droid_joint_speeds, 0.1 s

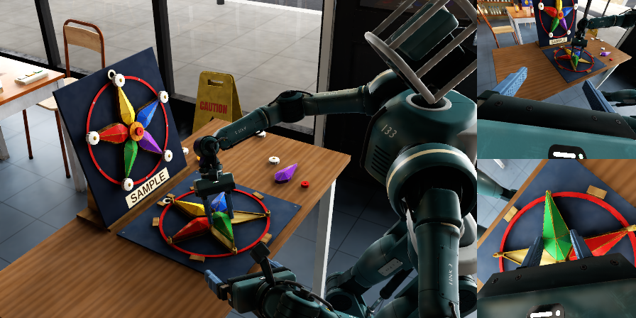R joints 77 15 -88 56 -70 76 -83, 537 -24 59, -23 43 -87, 88 47 0, 52. L joints 5 63 28 91 -59 85 -64, 437 421 289, 50 -79 -36, -87 -48 -13, 110. Torso joints 362. Base. Camera 361 1120 975, 9 -84 -53, -100 -10 -1

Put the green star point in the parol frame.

[-0.02, -0.09, -0.02, -0.17, 0.01, 0.06, -0.06, 0.56, 0.00, 0.00, 0.00, 0.00, 0.00, 0.00, 0.00, 0.00, 0.000, 0.000, 0.000, 0.00]
